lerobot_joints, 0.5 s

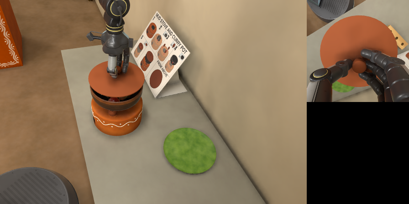R joints 25 37 -1 122 2 21 -54, 545 -238 289, 0 0 -100, 90 44 0, 26, tips 0 -23 176, 30 15 176, 0 26 179, -30 13 176. Torso joints 748. Base. Camera -23 -756 923, 60 34 -73, 58 -81 9
{"j1.pos": 25.2, "j2.pos": 36.9, "j3.pos": -1.1, "j4.pos": 122.2, "j5.pos": 1.8, "j6.pos": 20.6, "j7.pos": -54.0, "grip.pos": 17, "thumb_x.pos": 0.0, "thumb_y.pos": -23.2, "thumb_z.pos": 175.7, "index_x.pos": 30.3, "index_y.pos": 14.9, "index_z.pos": 175.8, "middle_x.pos": 0.0, "middle_y.pos": 26.0, "middle_z.pos": 178.9, "ring_x.pos": -30.3, "ring_y.pos": 13.3, "ring_z.pos": 175.9, "t1.pos": 747.7, "forward.pos": 0.0, "left.pos": 0.0, "turn_left.pos": 0.0}

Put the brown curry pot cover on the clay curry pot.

{"j1.pos": 26.4, "j2.pos": 39.8, "j3.pos": -0.3, "j4.pos": 122.0, "j5.pos": 1.9, "j6.pos": 18.0, "j7.pos": -54.7, "grip.pos": 7, "thumb_x.pos": 0.0, "thumb_y.pos": -12.6, "thumb_z.pos": 171.8, "index_x.pos": 30.3, "index_y.pos": 14.8, "index_z.pos": 175.9, "middle_x.pos": 0.0, "middle_y.pos": 10.1, "middle_z.pos": 173.8, "ring_x.pos": -30.3, "ring_y.pos": 13.2, "ring_z.pos": 176.0, "t1.pos": 747.9, "forward.pos": 0.1, "left.pos": 0.0, "turn_left.pos": 0.0}
